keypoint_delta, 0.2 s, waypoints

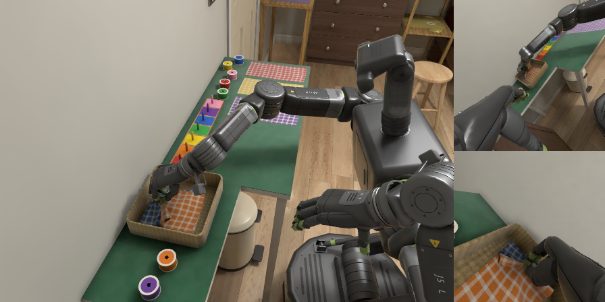R -188 734 611, -19 98 4, -98 -18 -3, 0, tips 15 45 122, 21 55 125, 5 52 124, -13 48 122, -28 50 109. L 193 515 350, 0 100 0, 81 0 -59, 96, tips 15 12 123, 21 -106 124, 4 -106 125, -13 -107 122, -28 -104 102. Base. Camera 1598, 0 67 75, 100 1 0

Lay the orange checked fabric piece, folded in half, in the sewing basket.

R496505501498500501498500501t507536476i498475488m500490495r500500500l500500500 L500500500 B500500500
